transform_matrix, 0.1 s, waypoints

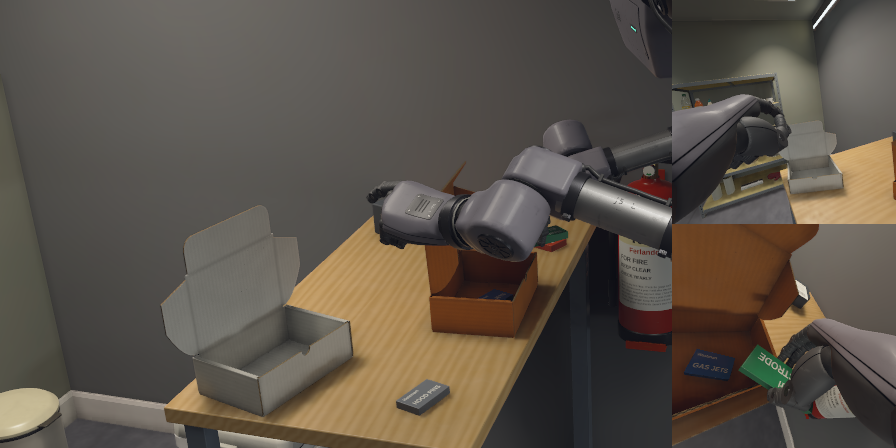R 195 -372 973, 0 0 -100, 47 -88 0, 38, tips 15 17 125, 22 70 126, 5 70 125, -13 69 122, -32 64 109. L 399 174 1202, 26 -69 -68, -78 26 -57, 0, tips 32 -78 94, 27 -111 121, 5 -40 64, -11 -37 59, -27 -36 54. Base. Camera 329 1409 1665, 12 -93 -34, -99 -9 -11
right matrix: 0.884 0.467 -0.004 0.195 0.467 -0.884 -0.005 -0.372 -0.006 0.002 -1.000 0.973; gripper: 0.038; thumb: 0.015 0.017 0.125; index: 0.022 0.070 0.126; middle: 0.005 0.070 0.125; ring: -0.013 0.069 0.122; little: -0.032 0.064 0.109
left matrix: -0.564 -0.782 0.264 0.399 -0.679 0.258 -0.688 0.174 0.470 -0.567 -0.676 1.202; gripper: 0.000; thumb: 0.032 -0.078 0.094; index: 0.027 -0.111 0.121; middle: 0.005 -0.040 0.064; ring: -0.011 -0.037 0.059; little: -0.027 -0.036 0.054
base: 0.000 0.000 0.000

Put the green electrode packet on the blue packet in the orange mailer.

right matrix: 0.845 0.534 -0.002 0.212 0.534 -0.845 -0.005 -0.362 -0.004 0.003 -1.000 0.970; gripper: 0.023; thumb: 0.016 0.031 0.123; index: 0.022 0.063 0.124; middle: 0.005 0.066 0.125; ring: -0.012 0.066 0.122
left matrix: -0.565 -0.782 0.264 0.400 -0.678 0.257 -0.689 0.173 0.470 -0.568 -0.675 1.202; thumb: 0.032 -0.078 0.095; ring: -0.011 -0.038 0.059; little: -0.027 -0.036 0.055
base: 0.000 0.000 -0.001
